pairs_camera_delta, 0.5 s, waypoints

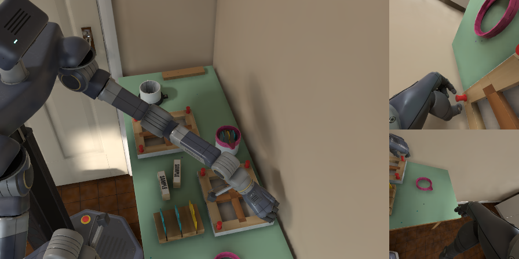R -178 397 963, -6 54 84, 91 38 -18, 96, tips 15 -12 123, 21 106 124, 4 106 125, -13 107 122, -28 104 102. L 241 274 1256, 51 40 76, -46 -63 63, 14, tips 15 -26 124, 15 -68 125, 7 -43 73, -10 -40 64, -22 -40 57. Base. Camera 1163, 2 -68 -73

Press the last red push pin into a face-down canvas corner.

R: position x=+0 y=+0 z=+0 rotation rx=-0.1 ry=+0.0 rz=+0.0 | L: position x=-42 y=-69 z=-42 rotation rx=+0.0 ry=+0.0 rz=+0.1 grip=+29 thumb thumb_x=+0 thumb_y=+20 thumb_z=+0 index index_x=+0 index_y=-19 index_z=+0 middle middle_x=+0 middle_y=+0 middle_z=+1 ring ring_x=+0 ring_y=+0 ring_z=+2 little little_x=+0 little_y=+0 little_z=+2
